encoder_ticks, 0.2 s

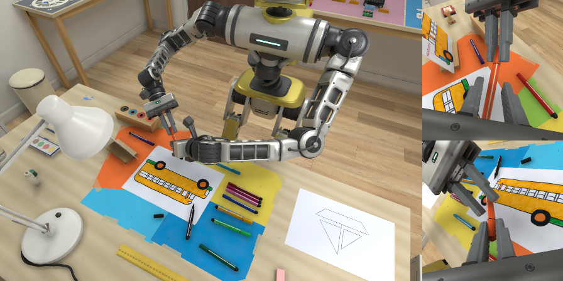R joints -28 51 15 128 -93 53 -22, 352 -231 125, 47 67 -57, 63 -71 -31, 11. L joints 49 -1 -59 70 -91 70 -85, 388 -185 118, -33 -75 -56, -77 56 -30, 28. Torso joints 380. Base. Camera 840 168 777, -59 -29 -75, -44 90 -1
1724,2623,2221,3504,995,2652,1794,11,2609,2035,1379,2840,1014,2850,1079,28,380,0,0,2048

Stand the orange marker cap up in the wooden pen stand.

1703,2638,2255,3513,1004,2673,1803,0,2612,2061,1385,2869,1017,2858,1102,28,380,0,0,2048
